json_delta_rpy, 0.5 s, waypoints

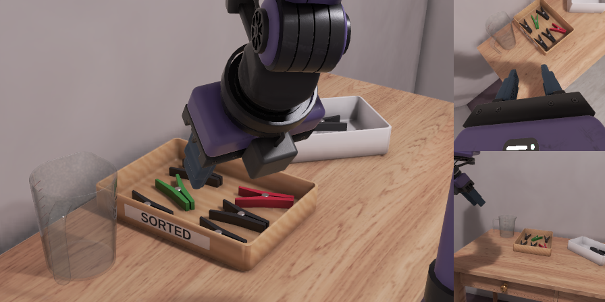R 289 203 241, 64 -7 -76, -1 -100 9, 48. Camera -218 445 542, 80 -38 -46, -42 -91 2

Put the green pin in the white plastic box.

{"arm": {"position": {"x": 170.2, "y": -28.0, "z": -60.5}, "rotation": {"roll": 2.3, "pitch": 1.0, "yaw": 6.4}, "grip": 0.20}}
